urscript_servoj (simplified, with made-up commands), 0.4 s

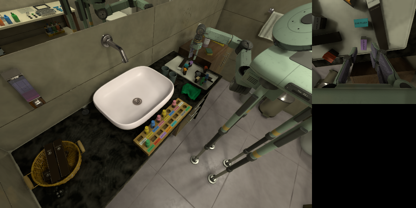R joints 60 101 -82 93 -78 97 -59, 744 -116 116, 0 0 -100, 100 6 0, 37. Torso joints 617. Base. Camera 38 905 864, 46 -42 -78, -60 -80 7
servoj([1.0553, 1.7715, -1.4388, 1.6299, -1.3633, 1.6886, -1.0305])
rq_move(177)
set_torso([0.617])
set_base([0.000, 0.000, 0.0000])

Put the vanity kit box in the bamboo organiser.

servoj([1.0669, 1.7119, -1.5021, 1.6713, -1.4249, 1.6254, -1.0173])
set_base([0.000, 0.000, 0.0001])
